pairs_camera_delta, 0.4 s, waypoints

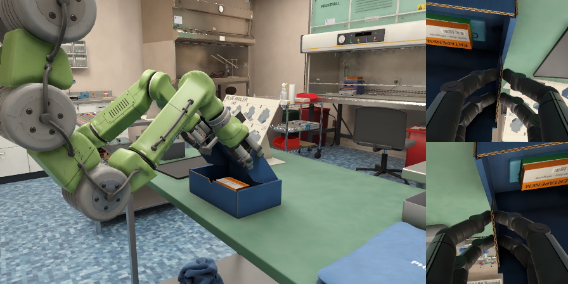R 102 47 871, 55 66 51, -49 -24 84, 0, tips 19 -11 146, 18 3 146, -18 7 145, -18 -7 145. L -25 7 1045, 54 66 52, -62 -11 78, 3, tips 18 13 147, 18 -6 146, -18 -9 145, -18 10 146. Base. Camera 383, -1 -98 -21

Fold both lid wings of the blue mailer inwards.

R: position x=-1 y=+3 z=+2 rotation rx=-0.6 ry=-0.5 rz=+0.3 grip=+1 thumb thumb_x=+0 thumb_y=+9 thumb_z=-4 index index_x=+0 index_y=-13 index_z=-7 middle middle_x=+0 middle_y=-6 middle_z=-2 ring ring_x=+0 ring_y=+12 ring_z=-4 | L: position x=-46 y=-38 z=+7 rotation rx=+5.6 ry=+6.7 rz=+5.4 grip=+23 thumb thumb_x=+0 thumb_y=+10 thumb_z=+0 index index_x=+0 index_y=-16 index_z=+2 middle middle_x=+0 middle_y=-13 middle_z=+1 ring ring_x=+0 ring_y=+13 ring_z=+1 | base forward=+0 left=+0 turn_left=+0.0
